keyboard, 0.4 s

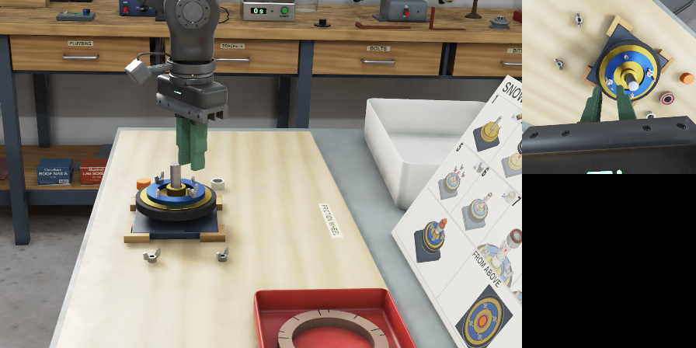R -91 371 983, 0 100 0, -68 0 74, 20. Base. Camera 500, 1 37 93, 100 -4 0

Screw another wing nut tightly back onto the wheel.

> a9 r10 s22 q39
